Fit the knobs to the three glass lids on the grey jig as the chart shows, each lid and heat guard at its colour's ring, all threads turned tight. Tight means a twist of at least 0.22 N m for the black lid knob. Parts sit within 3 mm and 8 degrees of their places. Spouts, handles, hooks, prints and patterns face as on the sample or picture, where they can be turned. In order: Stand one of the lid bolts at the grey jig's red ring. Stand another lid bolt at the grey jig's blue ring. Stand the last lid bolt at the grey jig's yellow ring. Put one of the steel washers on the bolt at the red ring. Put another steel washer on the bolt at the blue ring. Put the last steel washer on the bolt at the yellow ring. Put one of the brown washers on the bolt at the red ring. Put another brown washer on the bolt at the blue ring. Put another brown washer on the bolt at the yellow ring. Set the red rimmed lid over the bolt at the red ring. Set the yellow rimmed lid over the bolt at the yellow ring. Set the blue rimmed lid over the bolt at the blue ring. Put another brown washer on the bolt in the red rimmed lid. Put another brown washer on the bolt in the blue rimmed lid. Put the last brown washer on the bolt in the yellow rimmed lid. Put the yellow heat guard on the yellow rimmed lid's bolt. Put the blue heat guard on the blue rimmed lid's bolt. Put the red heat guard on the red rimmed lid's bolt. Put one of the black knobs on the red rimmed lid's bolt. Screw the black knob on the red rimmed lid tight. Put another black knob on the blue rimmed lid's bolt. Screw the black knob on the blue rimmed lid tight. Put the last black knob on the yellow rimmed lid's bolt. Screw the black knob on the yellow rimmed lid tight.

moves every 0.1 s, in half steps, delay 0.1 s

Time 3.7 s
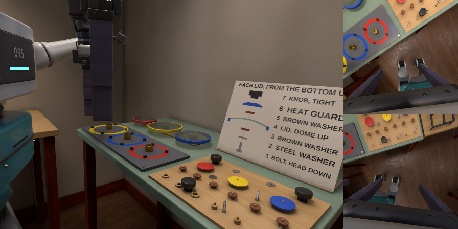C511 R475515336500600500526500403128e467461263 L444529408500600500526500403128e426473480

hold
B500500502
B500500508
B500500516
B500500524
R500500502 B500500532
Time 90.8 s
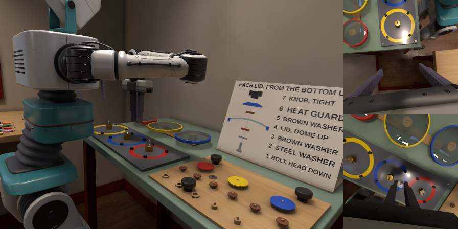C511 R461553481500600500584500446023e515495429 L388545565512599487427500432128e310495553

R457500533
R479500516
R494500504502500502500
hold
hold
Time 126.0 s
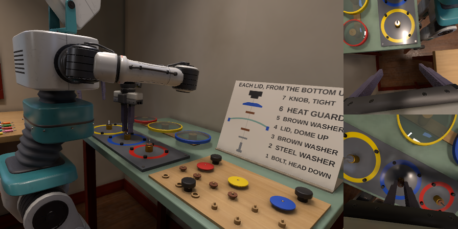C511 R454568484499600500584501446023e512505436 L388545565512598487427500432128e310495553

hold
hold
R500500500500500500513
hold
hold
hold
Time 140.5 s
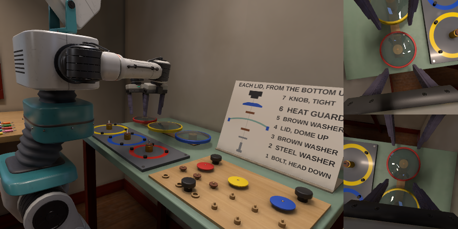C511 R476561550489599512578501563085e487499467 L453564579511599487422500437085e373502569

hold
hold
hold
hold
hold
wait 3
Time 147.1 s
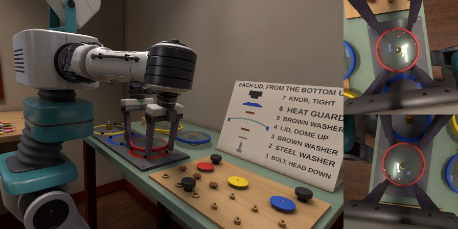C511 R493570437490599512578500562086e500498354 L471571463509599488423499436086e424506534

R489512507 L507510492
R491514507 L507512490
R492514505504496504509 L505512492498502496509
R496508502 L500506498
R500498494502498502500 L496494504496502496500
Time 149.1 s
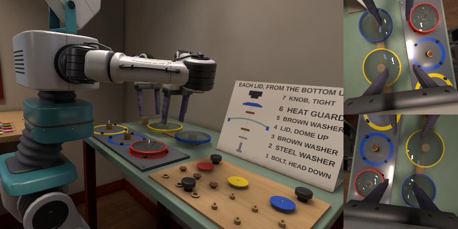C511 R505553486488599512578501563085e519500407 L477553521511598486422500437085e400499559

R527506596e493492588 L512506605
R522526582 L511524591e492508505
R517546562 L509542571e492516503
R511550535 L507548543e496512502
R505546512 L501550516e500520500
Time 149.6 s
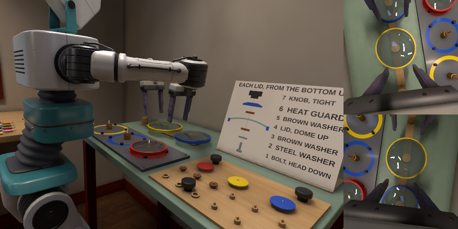C511 R510559507489599512578501563085e516501425 L480559545511598486422499437085e398501560

R502526502 L500528504
R500510498
hold
hold
hold
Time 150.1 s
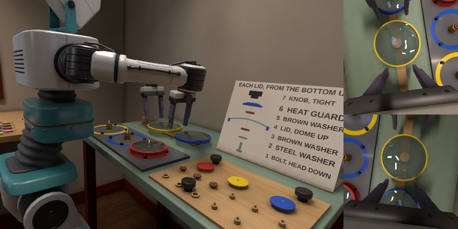C511 R511564508489599513578500563085e516503424 L480564546511598486422500437085e397503560

hold
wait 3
R500520502 L500520500
R500540502 L502540500
R498544506 L504544496
R495532510 L507534492
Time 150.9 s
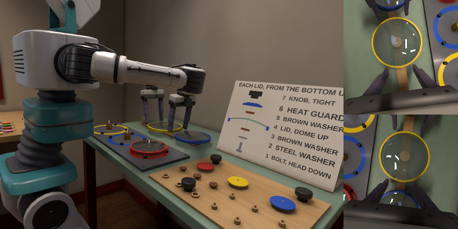C511 R510571509489599513578500563085e515506425 L480571546511598486422500437085e398506560

R489518511 L509518491
R489506511 L509506489
hold
R495496508 L507496490
R495488508 L507488490
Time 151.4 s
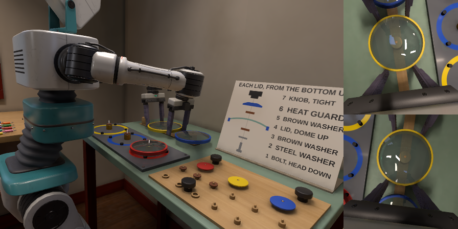C511 R509573510490599512578500563085e515507427 L481573545510599487422500437085e399508559

R493474508 L507474492
R491452507 L505452492
R485438507 L497438490
R458446505 L469448488
R424464502 L437466485e439486533
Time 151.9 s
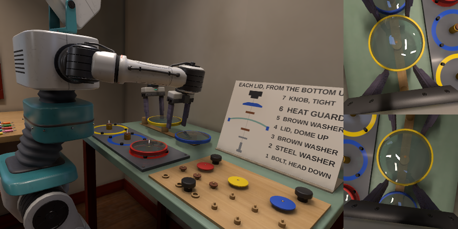C511 R508564510490599512578500563085e515504427 L480563545510599488422500437085e399504560

R406480503 L417482486
R400490500 L411490485
R400496500e495500516 L411496483
R400496500e495496518 L411496483
R398494500 L409496483
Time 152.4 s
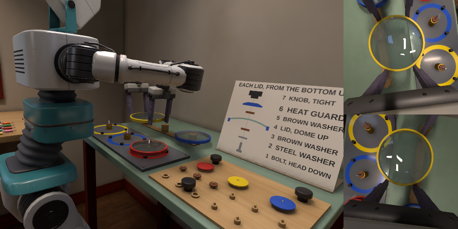C511 R484561508491599512578500563085e515503429 L456561543511599488422501437085e378503568

R396496500 L409498483
R398496500 L409498485
R398496500 L409498483
R398496500 L409498483
R398496500 L411498483
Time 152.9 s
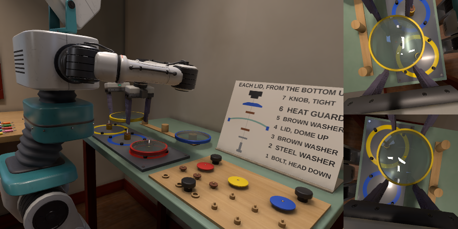C511 R456561506491599512578500563085e510503440 L428561541511599488422501437085e349503570

R402498502 L413500485
R408504501 L419506484
R434518503 L445520486
R463526505e489514513 L475530488
R483518507e498508502 L495522490
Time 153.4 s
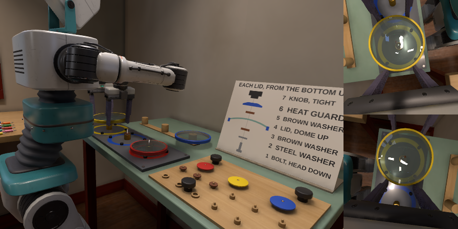C511 R438564505491599511578500563085e504505450 L410564539511599488422501437085e330502565

Re500502500
hold
hold
hold
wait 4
R495506510504500504500 L507508492496500500500
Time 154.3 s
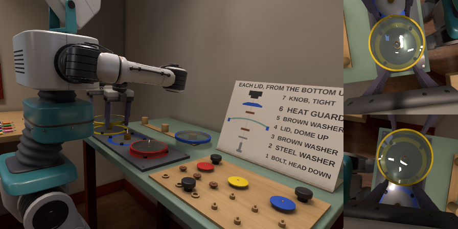C511 R438566504490599511578501563085e503505450 L409566539510599488422500437085e329502564

R495514510502500504500 L507516492494500500500
R495512508 L507516490
R493508508 L505512490
R493506508504500502500 L505510490
R493506508 L507508492
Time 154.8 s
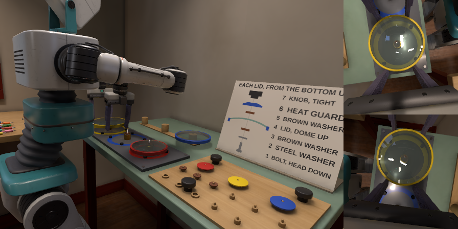C511 R438569504489599510578502563085e503507450 L409570539510599487422499437085e329503565

hold
R493498508
L505498490
hold
R493498508
R493502508 L507504490
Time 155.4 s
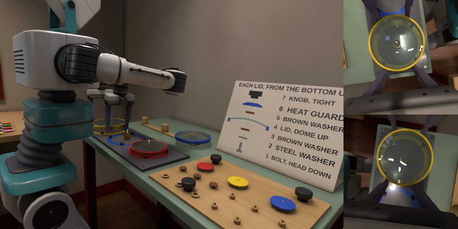C511 R438571505489599510577502563085e503508450 L409571539510599487422499437085e329504564

R493508508 L507510490
R493512508 L507514492
R495512508504500502510 L505514492496500498510
R500506502 L500508498
R502496496 L496498504
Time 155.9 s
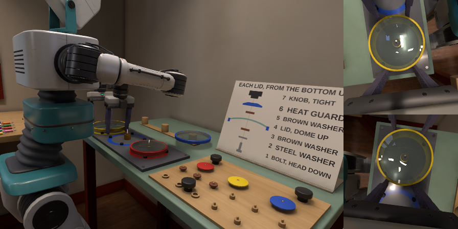C511 R438574505489599511577502563085e503510449 L409574539510598486422499437086e329504564

R507478492 L494478506
R507460492 L496456506
R506432496 L500428502e500476502
R510414495500500500490 L508412497500500500490e511472509
R539424487498498498500 L537424487500498500500
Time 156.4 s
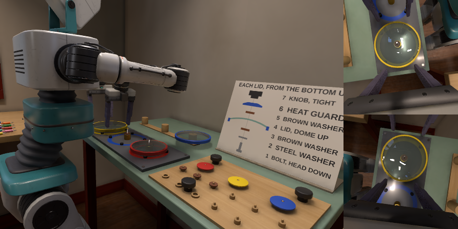C511 R439562503488599512577502563095e505506448 L409562540511598485422499437095e327501564

R570450479496496498500e532468452 L570450473
R592476475496496498500 L591476465500496502500
R600494472498496498500 L597494463500494500500
R599500470496496498500 L599500464
R598500472496496496500 L599500462500496498500
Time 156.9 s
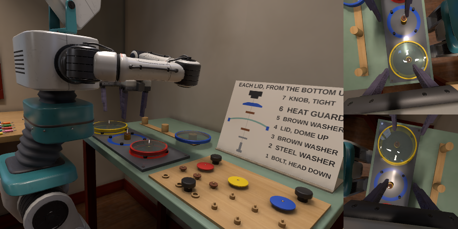C511 R461553497490599510575502566085e513499435 L430553532510598486425498434085e351499570

R600500472496494496500 L599500462500494498500
R601502470496494496500 L599500464500494498500
R600502472498496496500 L599500464502496498500
R600500472498496496500e508494446 L599500462502496498500
R600500472496496496500e506492454 L599500462500494498500
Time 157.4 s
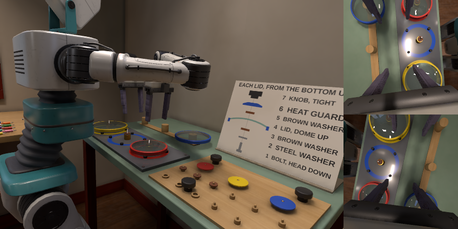C511 R488553489492599507572501569085e518500417 L457553522511599487427499431085e382499567

R600500472496496496500e503494460 L597500463500494498500
R601500470496496496500e503494462 L597500465500496498500
R601500470498494494500 L599500464500496498500
R600500472498494496500 L599500464500494498500
R600498474498496496500 L601498464502494496500e574486431
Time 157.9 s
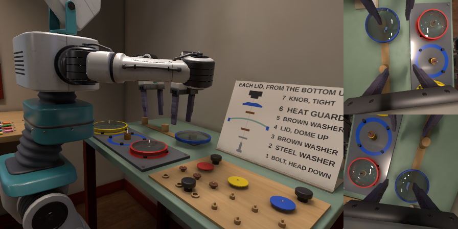C511 R516553481495600504569501573085e519499405 L484553511511599487431498428085e407498554

R598500472496496496500 L599502466502496496500e572486423
R597506471496496496500e502492496 L595506467500496498500e567490415
R584524474498496496500e500508498 L580526472500496498500
R566540481498496496500 L564542479
R537546491 L537550491500498496500
